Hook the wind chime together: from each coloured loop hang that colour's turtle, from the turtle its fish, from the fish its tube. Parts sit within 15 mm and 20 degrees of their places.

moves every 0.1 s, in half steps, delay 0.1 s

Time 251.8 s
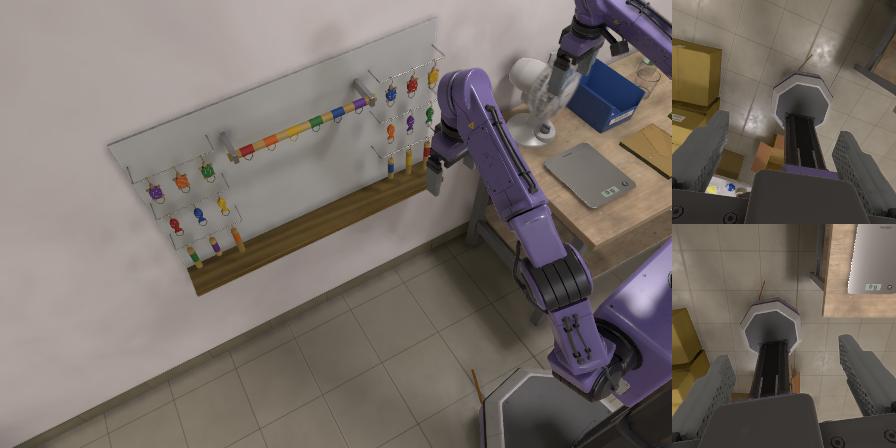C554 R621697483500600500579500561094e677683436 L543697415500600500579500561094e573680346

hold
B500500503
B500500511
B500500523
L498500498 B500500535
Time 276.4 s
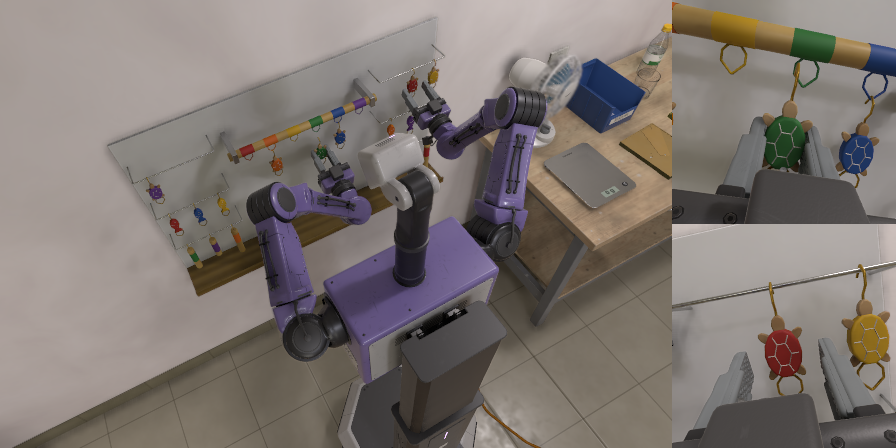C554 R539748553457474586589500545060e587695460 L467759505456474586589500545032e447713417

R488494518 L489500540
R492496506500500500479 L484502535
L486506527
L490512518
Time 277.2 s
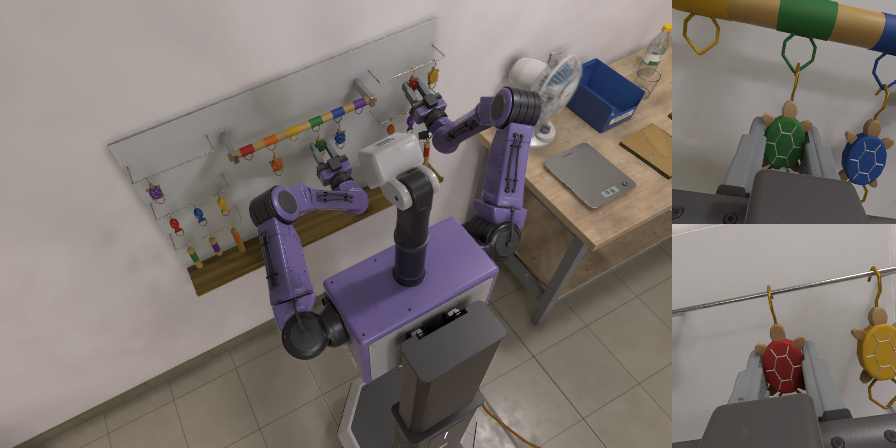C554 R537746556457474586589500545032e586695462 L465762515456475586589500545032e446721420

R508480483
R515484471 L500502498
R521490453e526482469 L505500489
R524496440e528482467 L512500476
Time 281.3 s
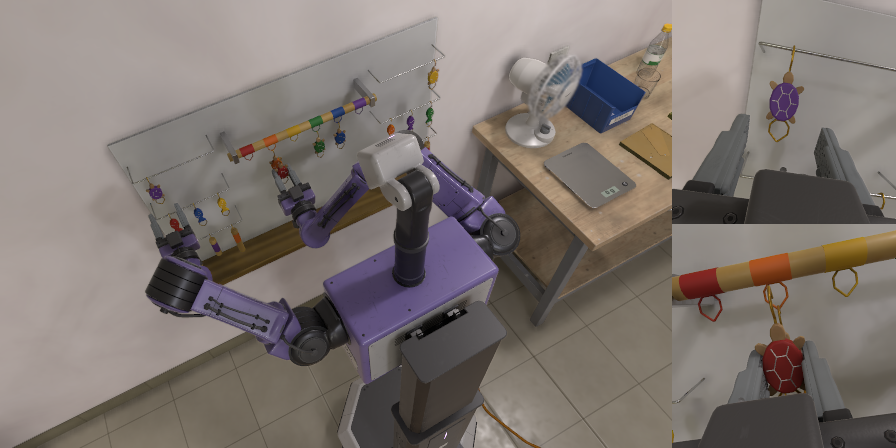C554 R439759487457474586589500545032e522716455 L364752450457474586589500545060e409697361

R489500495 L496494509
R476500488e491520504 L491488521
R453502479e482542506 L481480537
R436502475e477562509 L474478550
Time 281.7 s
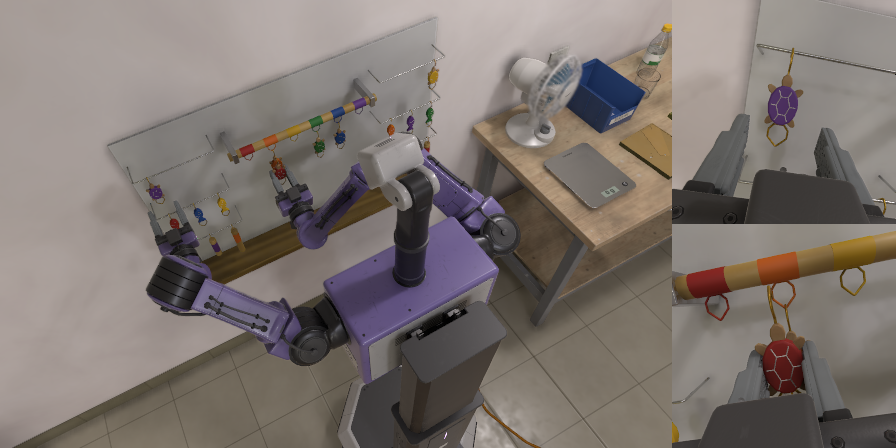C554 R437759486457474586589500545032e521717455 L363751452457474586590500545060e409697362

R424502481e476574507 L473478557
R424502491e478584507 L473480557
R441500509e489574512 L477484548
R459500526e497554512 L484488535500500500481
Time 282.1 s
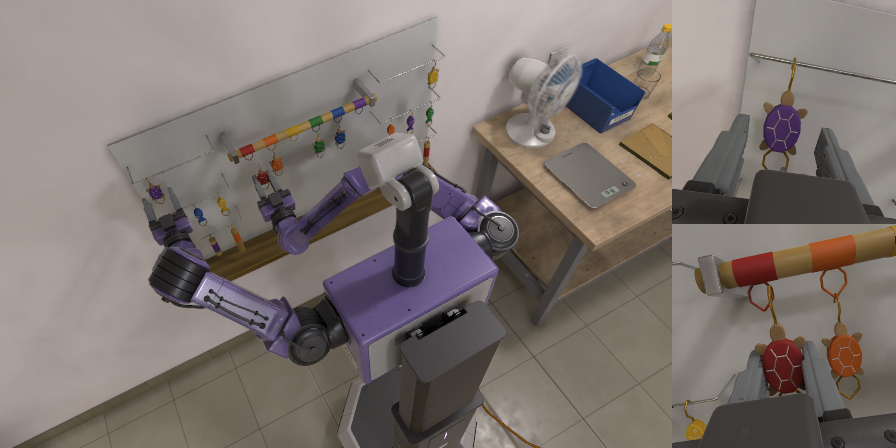C554 R424759483457474587590501544032e517729456 L358747462457474586590500545060e409698367

R475498535e502534511 L491492521
R481502537 L498496508498500500487
R487506528
R492514519
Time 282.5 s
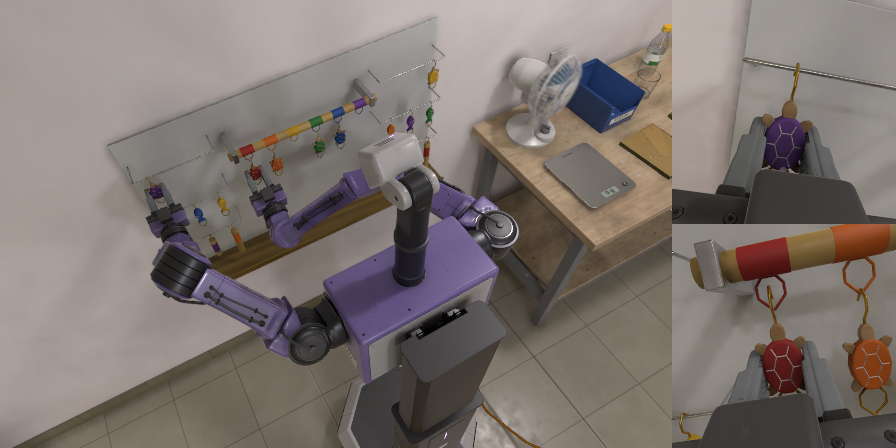C554 R419760489457474587590500545032e516737457 L356746465457474587590500545032e409698369

R496518509 L500500500
R499518504 L500500500500500500495
R500512500
hold
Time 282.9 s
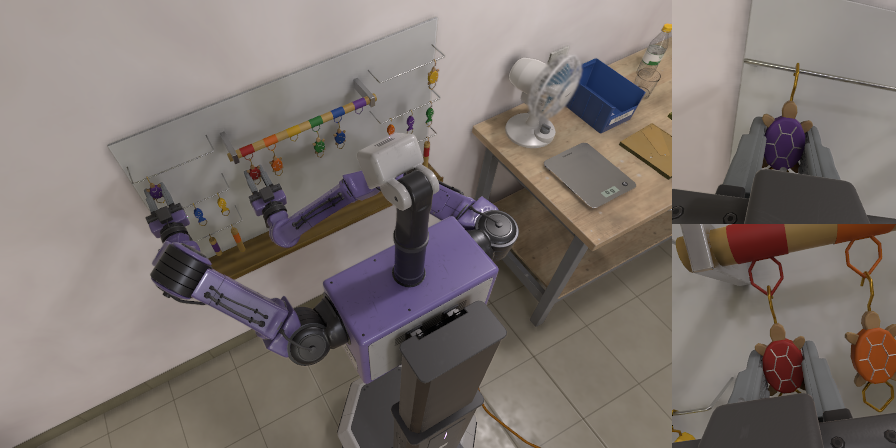C554 R418763491457474586589500545032e516740457 L356746465457475587590500545032e409698369

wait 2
R500500500 L502492498
R500500500500500500528 L503486495
L507480487
R502500498 L512482476
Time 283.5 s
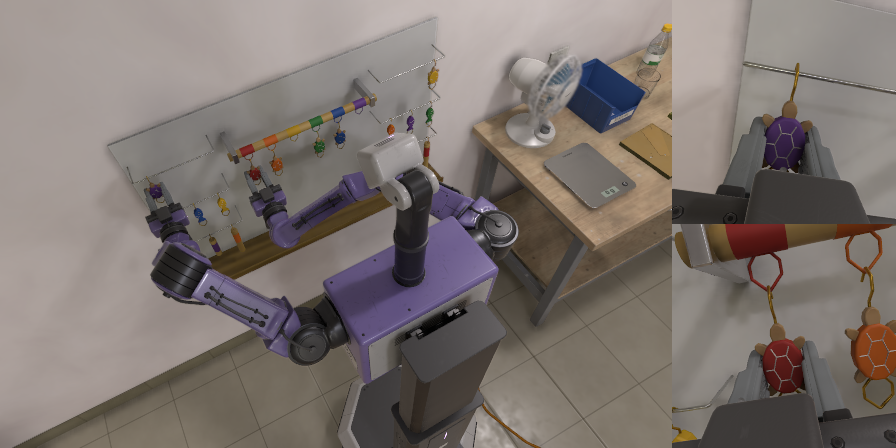C554 R418763491457474586589500545041e516740457 L356745465457475587590500545032e410697369

R507500489 L521488462
R513500478 L530494449
R522500460e502484500 L541498448
R532498450e512488511 L551500456502500502500
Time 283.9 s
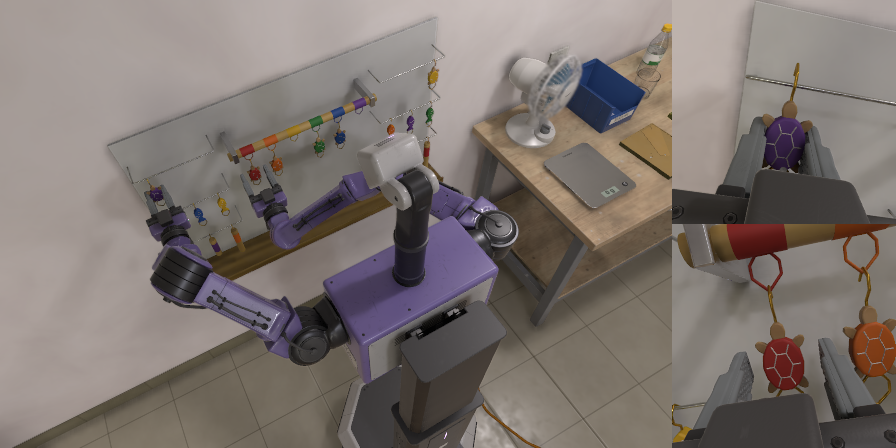C554 R419763489457474586589500545060e516739457 L359743459457475587589500545032e412694364

R549498458e520480519 L567504478
R564496480e529466525 L582508502
R585494513e545456537 L592510527500500500500
R600492537e560444542 L599512543
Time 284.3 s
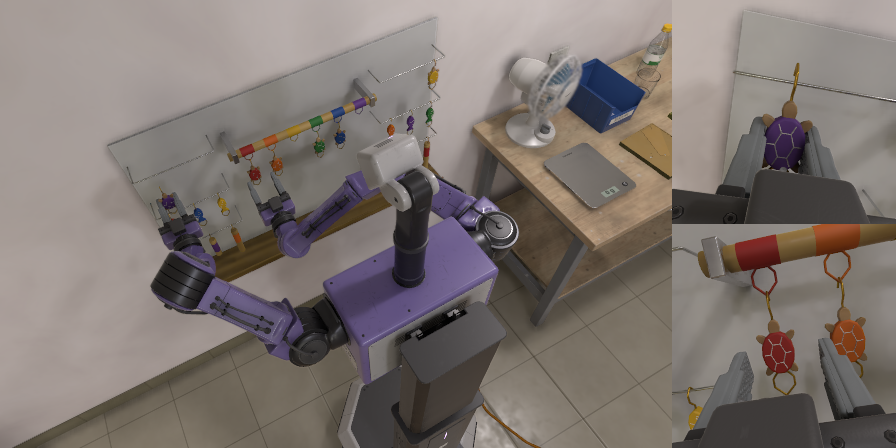C554 R426763482456474586589500545060e519735460 L370744454457474586589500545032e414691360

R613490554e574438546 L601514550
R618490560e579440541 L603514550
R619490562e587448540 L601514550
R619490562e594456538 L601512550
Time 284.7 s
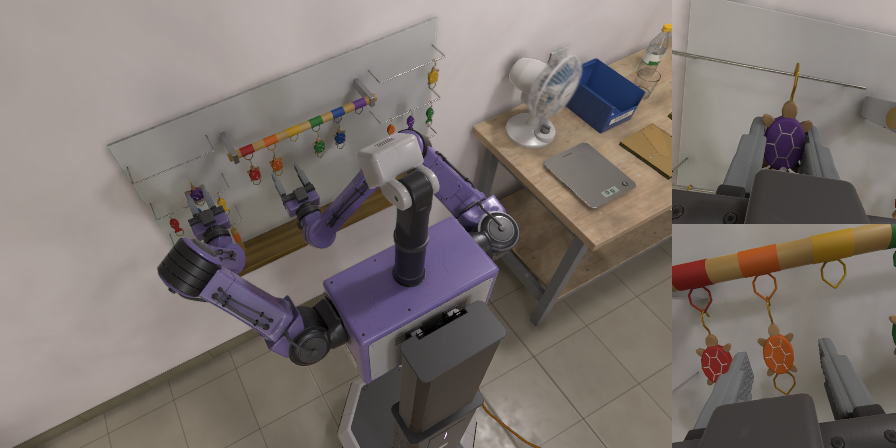C554 R444762489456474586589500545060e531725467 L387746462456474586589500545032e416691368

R619490562e599462535 L601512550
R619490562e604468530 L603514552
R619490562e609472525 L601514552
R619490562e614476520 L601514550
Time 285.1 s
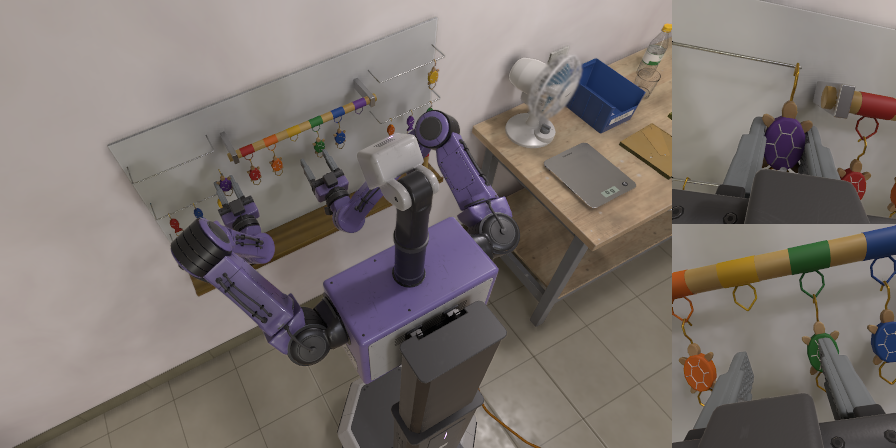C554 R465760500456474586589500545060e548718474 L405748471456474586589500545032e421692379

R619490562e620482513 L601512550
R620490560e624484504 L601512550
R620492560e626492496 L601512550
R618490560e628496486 L601512550
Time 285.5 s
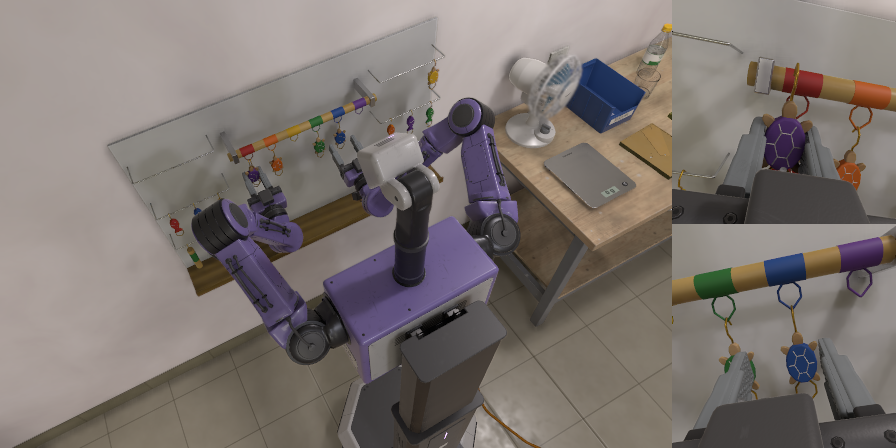C554 R486758511456474586589500545060e569714476 L423751480456474586589500545032e428694392

R618490560e632502477 L601514550
R618490560 L601514550
R618490560 L601514550
R618490560 L602512548
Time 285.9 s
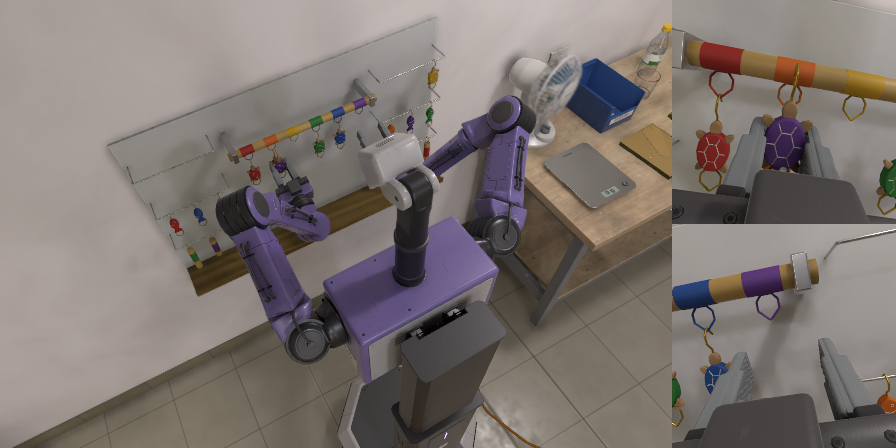C554 R507757521456474586589500545060e593714473 L441753489456474586589500545032e437698403

R618490560 L602512548e553534547
R616492559 L599512549
R616492559 L599512549
R614494559e552486444 L599514549
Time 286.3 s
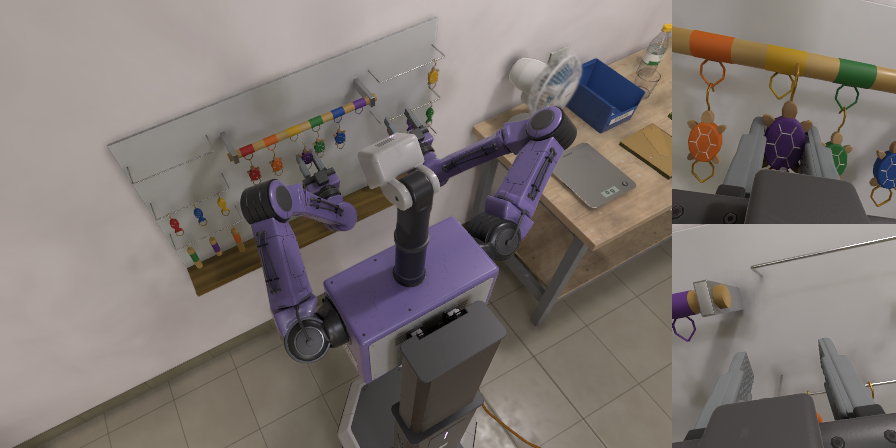C554 R527755532456474586589500545060e613717463 L459755498456474586589500545032e448704412

R614492559e505446458 L598514547e541554538
R612492556e465418475 L591512543e523564536
R601490552e445418489 L575510538e509564533
R582490543e441436499 L560508532e509556525
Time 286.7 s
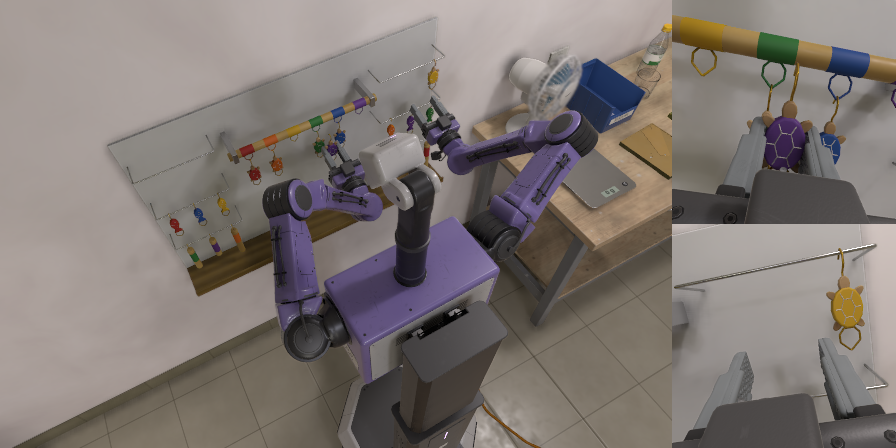C554 R548754542456474586589500545060e618710455 L476758506456474586589500545032e456713419

R560492532e452458505 L544506522e506544518
R543496520e464474506 L531502515e504532511
R523498509 L517500508e501518506
R509498504
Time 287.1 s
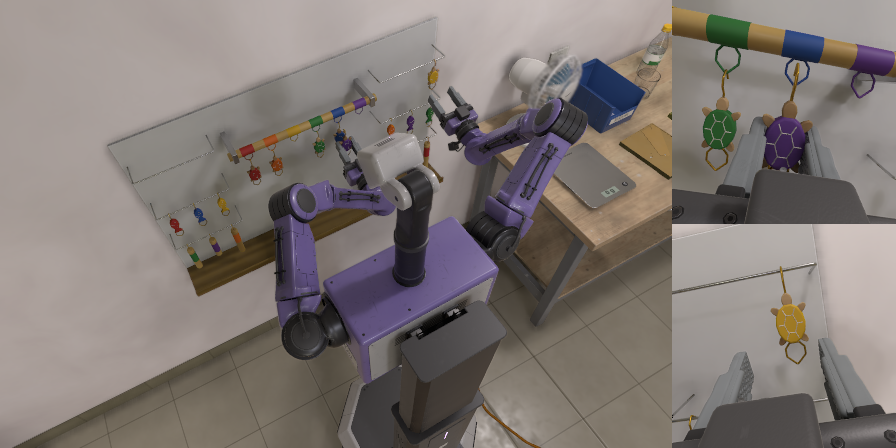C554 R560753549456474586589500545060e609701455 L485759511456474586589500545032e457721422

hold
hold
hold
hold
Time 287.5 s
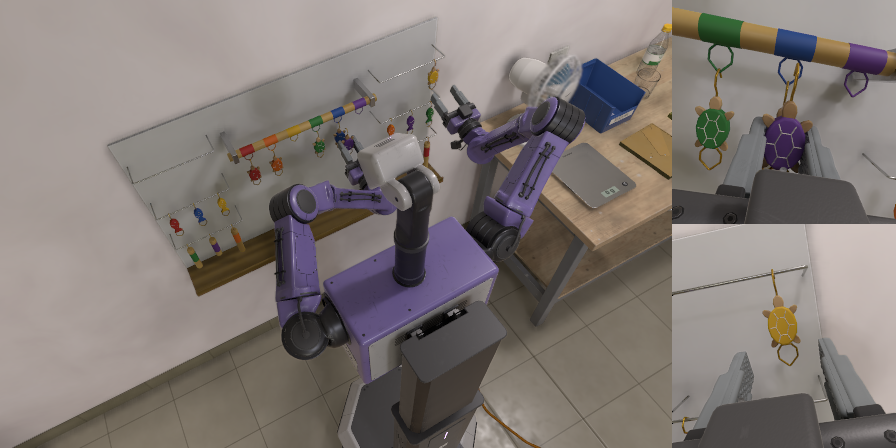C554 R562752549457474586589500545060e608701455 L486759511457474586589500545032e457722423

hold
L498500500
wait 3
R496496507e488496506 L509500504500504500500
R489490520e473492512 L524500514500510500500e490518506
R479482536e456488521 L546500525500514500500e489542512
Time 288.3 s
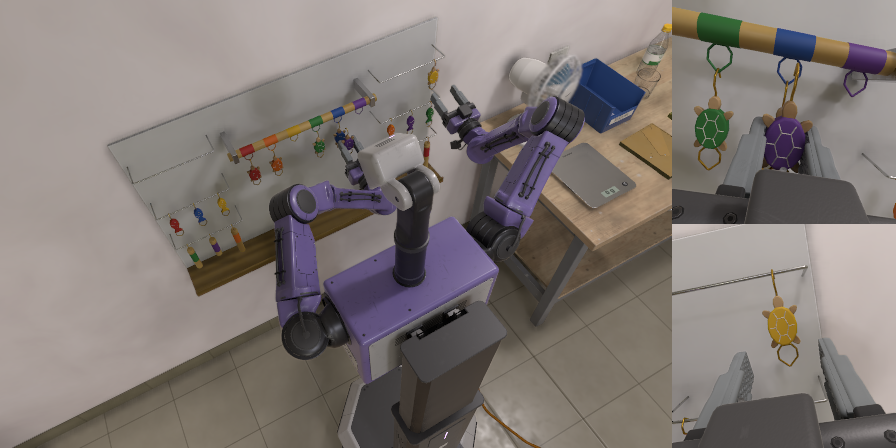C554 R561752550457474586589500545060e608701455 L487759512458474587590500544032e457723423

R472476551e456492523 L561500539500514500500e492564517
R469476556 L563500549500514500500e496576516
R473480557 L553500555500512500500e509574514
R477486546 L529500554
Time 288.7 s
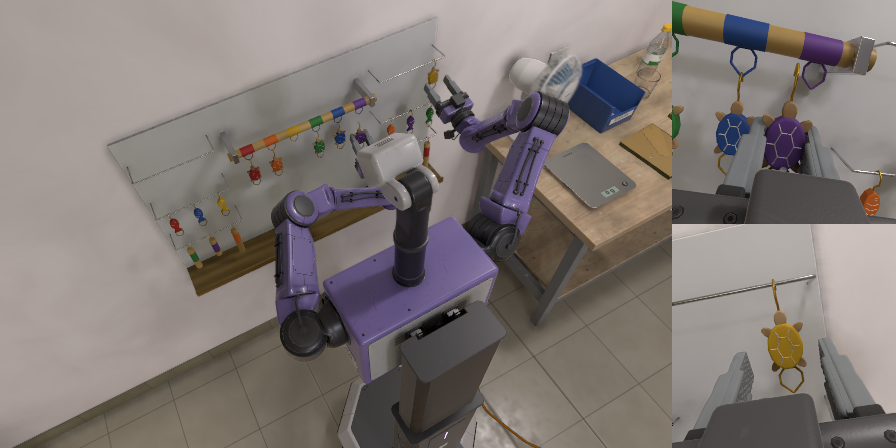C554 R557748559457474586589500545060e601699459 L497759519464475590593500537032e456732425

R484488535500500500481 L508500547
R490492518 L489498540
R494496507500500500485 L483500537500502500500
R498498500 L485504529
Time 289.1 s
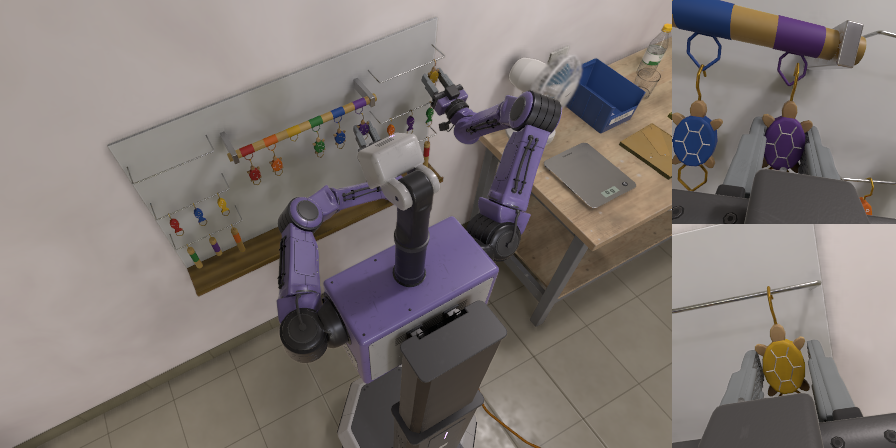C554 R554746564457474586589500545033e597700462 L498759527467474591594500535032e458740426

L492512519
L496518509
R500498500 L497518503
R500492498 L498514500
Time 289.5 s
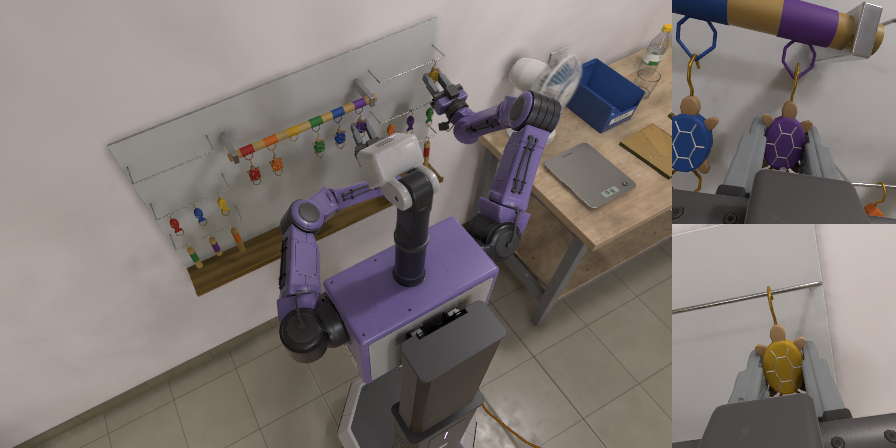C554 R554746564457474586589500545032e597700462 L496761531467474591594500534032e459742426

R501486494 L498506500500500500528
R505482487 L500502498
R509482477
R517486463 L505500489e492506500
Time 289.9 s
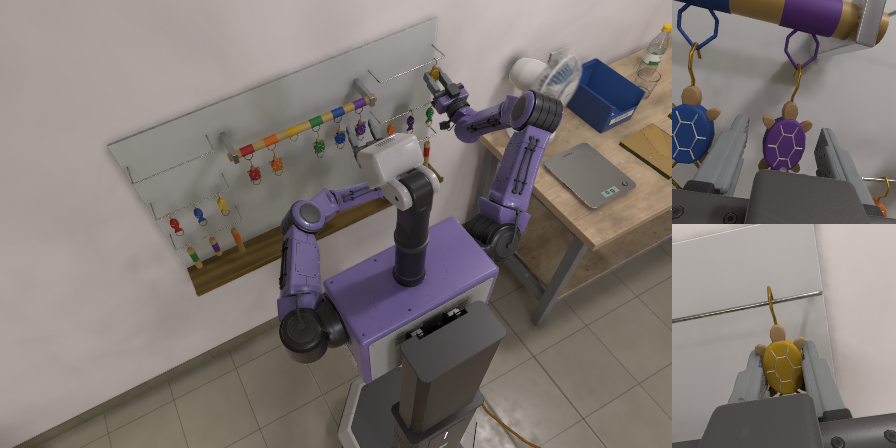C554 R554744563457474586589500545032e598699460 L496763531467474591594500534060e459743426

R524494450 L510500476e486504499
R520500439e505474468 L518500457e482502498
R507502434e480468473 L521500443e486490499
R482504434e448460484 L506504438500496500500e484480498
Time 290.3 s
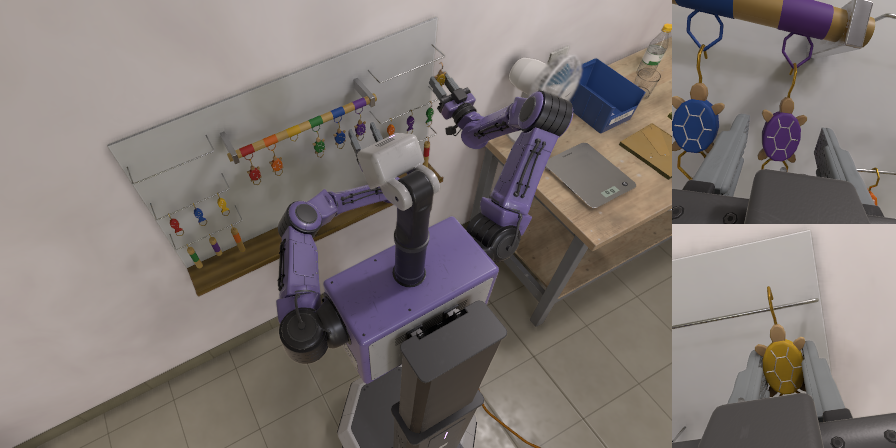C554 R558743554457474586589500545032e600695455 L499763526467475591594500534060e458744426

R457508439e421462494 L480512436500490500500e480474497
R433514444e413472503 L442520440502486500500e466472494
R414516447e427484506 L411526441500484500492e451470491
R405518450 L390530442500486500500e440468486
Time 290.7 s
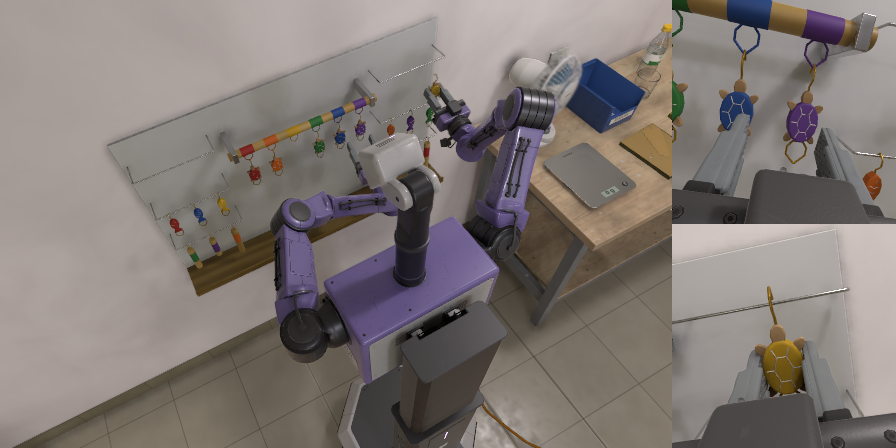C554 R550745544457474586589500545032e589689453 L494765515463474589592500538058e454740426

R402518451 L384530443500488500500e436472483
R403518449 L382532442e429474478
R402516451 L381532444502494500500e426478473
R401516451 L380532444
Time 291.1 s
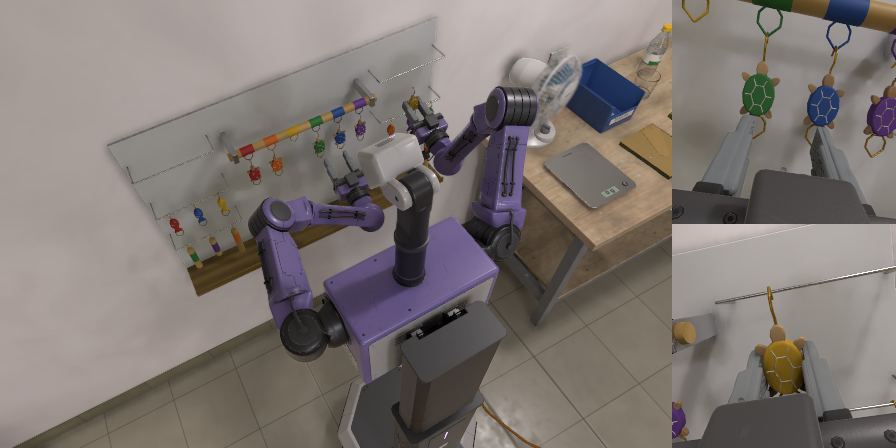C554 R533748535457474586589500545032e580688455 L475771505458474587590500544052e442735423

R401518451 L380532444
R402518451 L380532442
R403518449 L380532442e428488457
R403516449 L382532442e427492452
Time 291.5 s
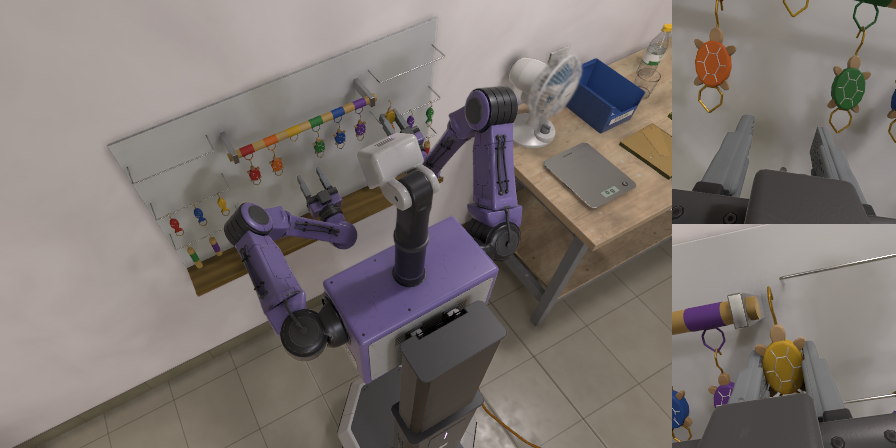C554 R516751527457474586589500545032e570689457 L454776495457474587590500544052e429731417

R402516451 L382534442
R402516451 L382534442
R402518451e431522505 L382534442
R402518451e432524501 L384532443
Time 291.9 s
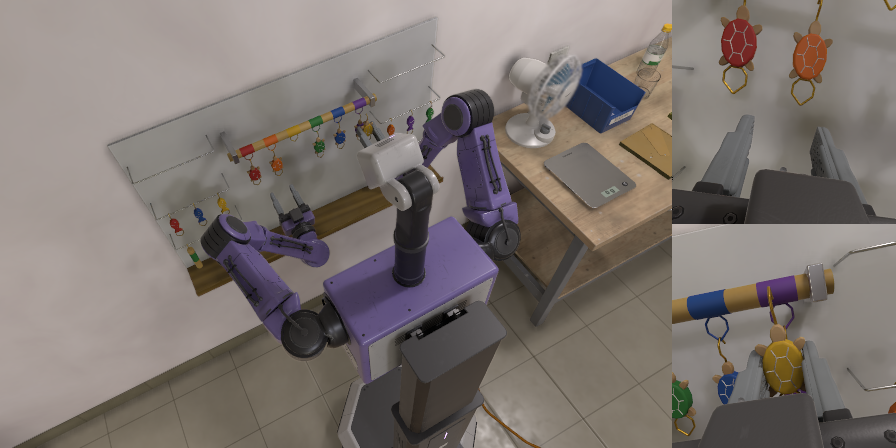C554 R499754518457474586589500545032e558692458 L433782485457474586590500545052e417729409

R404516451e433526499 L386532443
R408516452e434526493 L386532443
R414514456e440526492 L389530446
R425512460e448524492 L401528451
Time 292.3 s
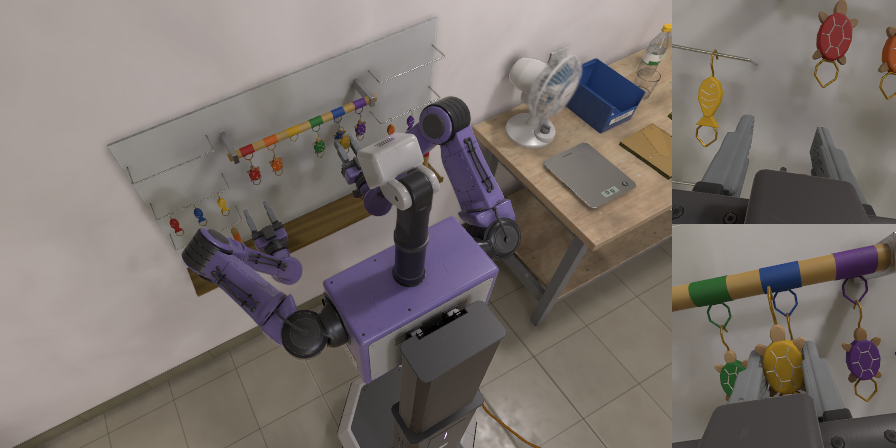C554 R482757509457474586589500545032e546696458 L413788474457474586589500545052e408729399

R440510468 L417522458
R458508478 L439516470
R473506486 L459510480e483506476
R485502493 L478506489e489506485
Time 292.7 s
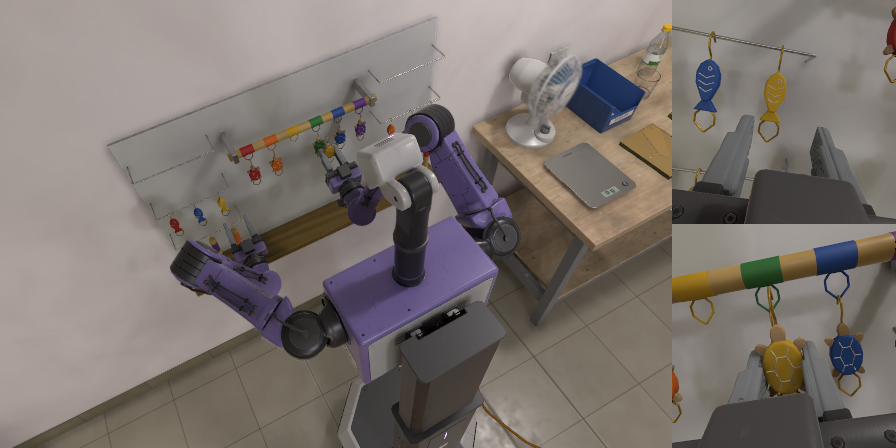C554 R472759504457474586589500545032e538700457 L399792467457474586589500545052e403730392

hold
hold
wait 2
R500500500
R498500500 L500498502
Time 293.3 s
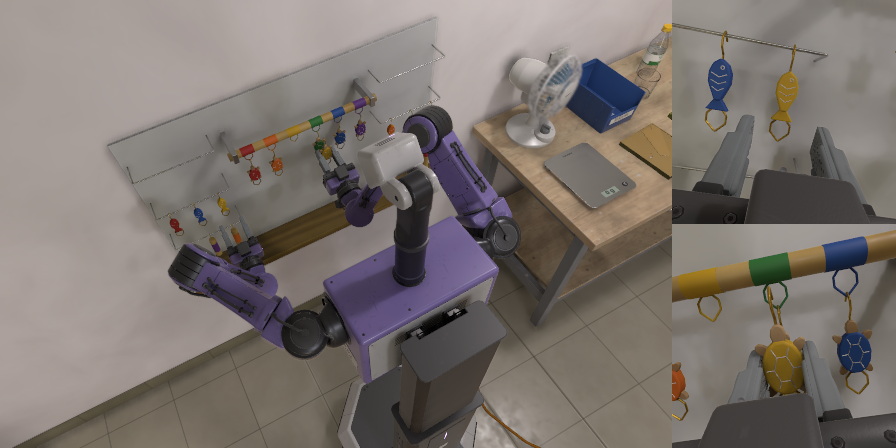C554 R470759503457474586589500545032e536701456 L397792467457474586589500545052e401730390

R489500495 L496492509
R476500488 L491484521
R455500480 L482472535
R436500473 L475464548
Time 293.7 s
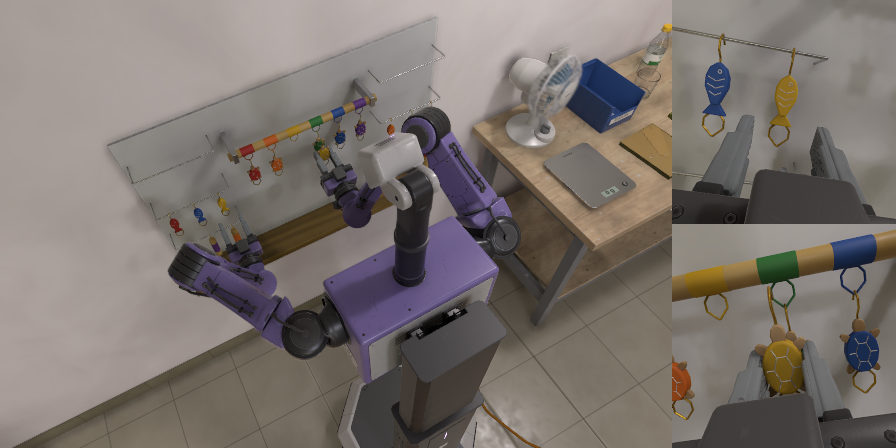C554 R468759502457474586589500545032e535701456 L396791469457474586589500545052e402729391

R423500478 L471462557
R425502489 L471466557
R441500509 L477474548
R459500526e494526515 L483482537498500500480
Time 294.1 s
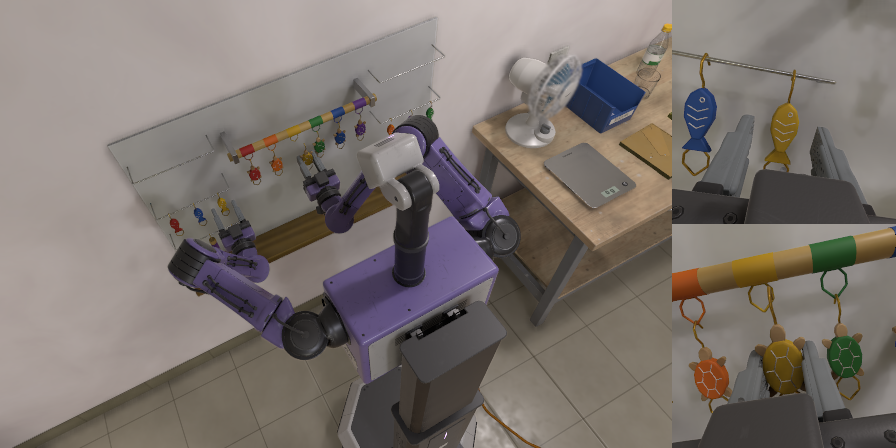C554 R455759499457474586590500545032e529705454 L391784478457473586589500545052e403726391

R474500535e503524521 L493490521
R481500537 L498494510498500500475
R487506528
R492512519
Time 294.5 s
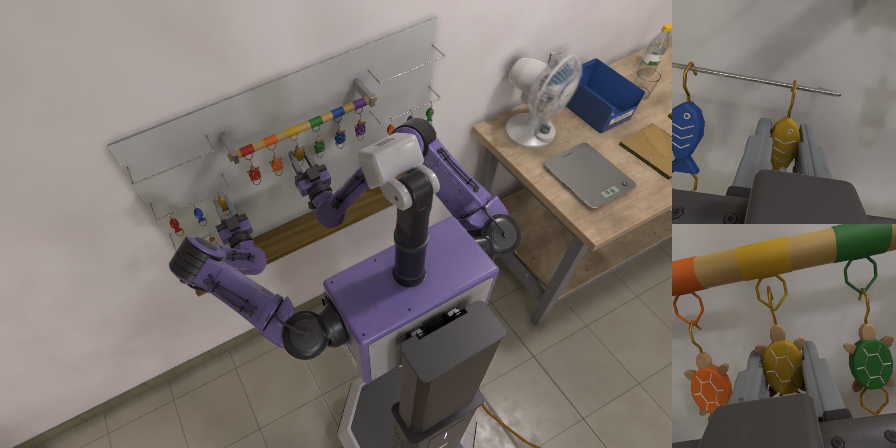C554 R450759505457474586589500545032e528710457 L389783482457474586589500545023e404725392

R496518509500500498500
R497518503 L500498500
R500514500 L500494498
R500508498500500500528 L501488496
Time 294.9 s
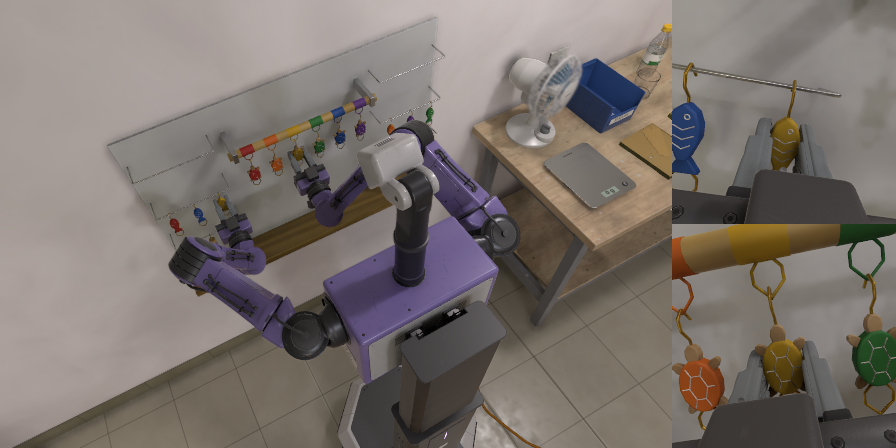C554 R449762507457474586589500545032e528712458 L389783482457475586589500545023e404725392

L504482491
R500500498 L507482485
R507500489 L514486474
R513500478 L519492463
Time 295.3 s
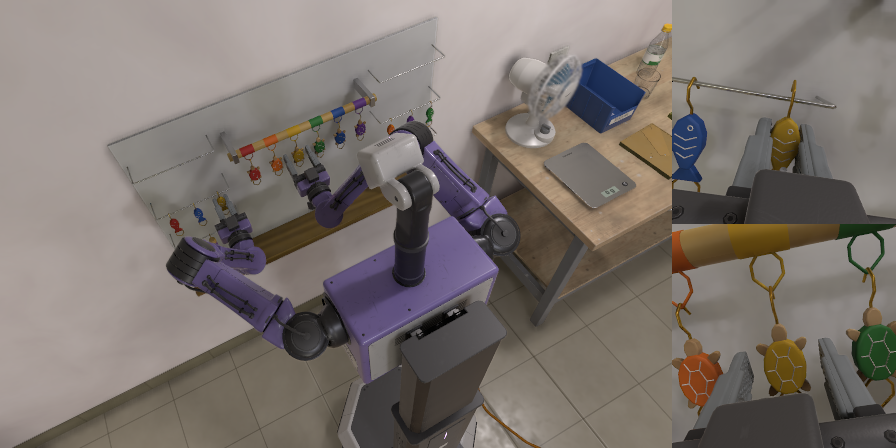C554 R449763507457474586589500545060e527713458 L390780480457475587589500545023e403723390

R523500460 L527498453502500500500
R532502450 L534498450
R549508458 L544502459e496498491
R565516478 L551502475
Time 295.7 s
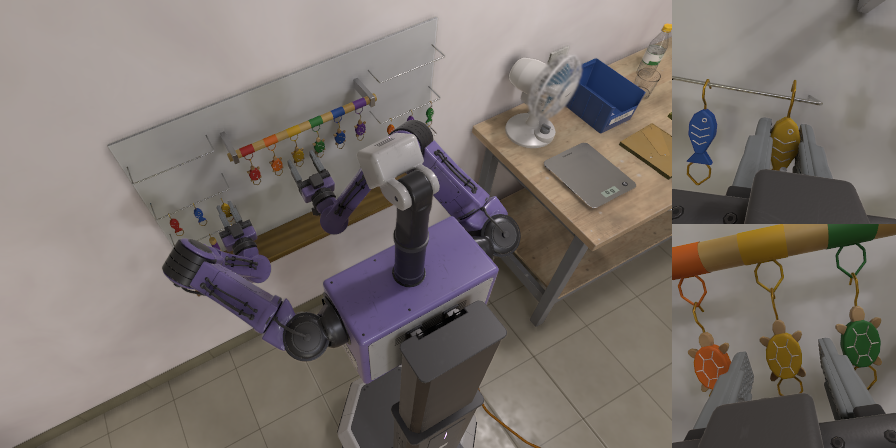C554 R453763500456474586589499545060e527710455 L395779472457474586589500545023e403721387

R584528511 L563504496
R598536537500502502492e521494517 L575504515
R609542554e525502526 L584506529
R612544558e524508528 L588506538
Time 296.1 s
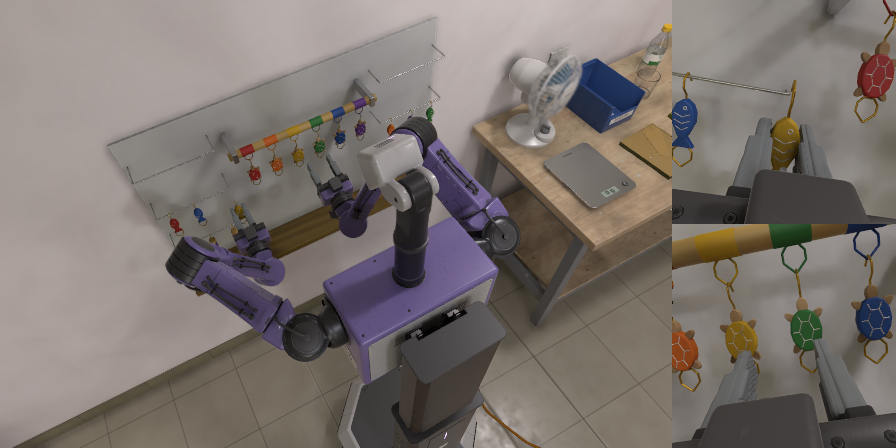C554 R468768501457474586589500545052e528707455 L406780472457474586589500545023e404721389

R612546558500500500500e520512527 L587506542
R612546556e518516527 L587506542
R612544556e516520528 L585506542
R614546557e516526530 L585508542
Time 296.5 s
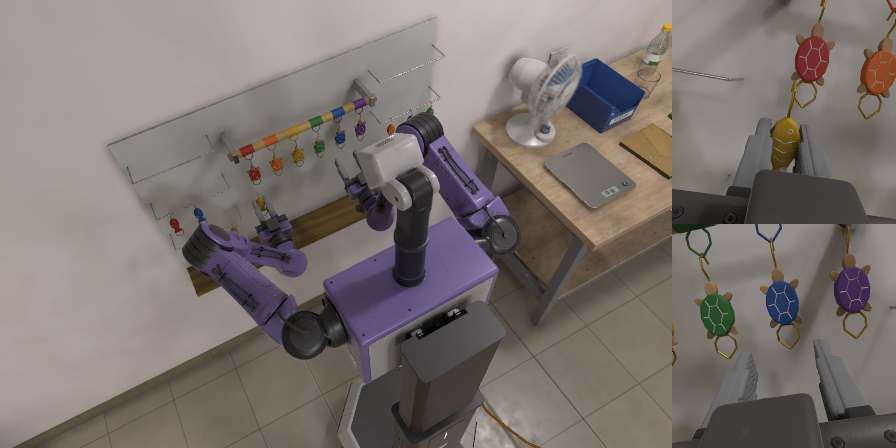C554 R487776512456474586589500545052e532709460 L421781479456474586589500545023e410725400

R614544559e515532532 L579506539
R614546559e517538535 L572506535
R610544558e519542535 L559504530
R607544553e521544535 L548504523
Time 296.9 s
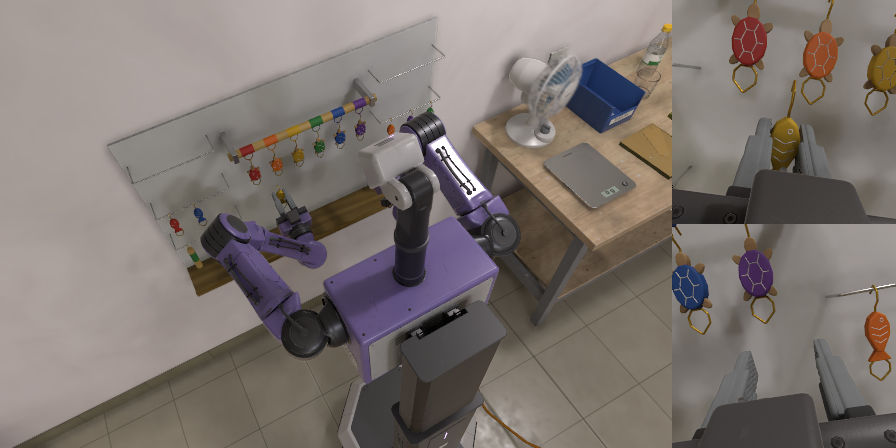C554 R508784522456474586589500545052e535714465 L435782486456474586589500545023e417729409

R598538549 L533502516
R583532542 L524500512
R561524530 L513500507
R541516520
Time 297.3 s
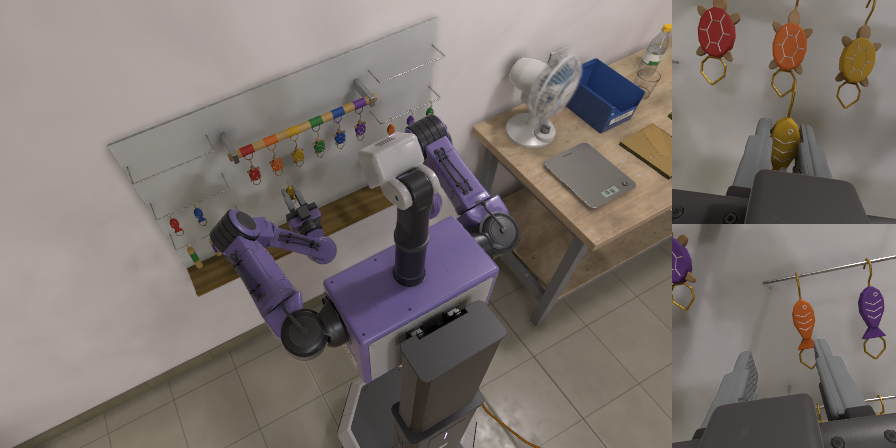C554 R524791531456474586589500545052e539722471 L441783489457474586589500545023e422731412

R522508511
R509502504
hold
hold
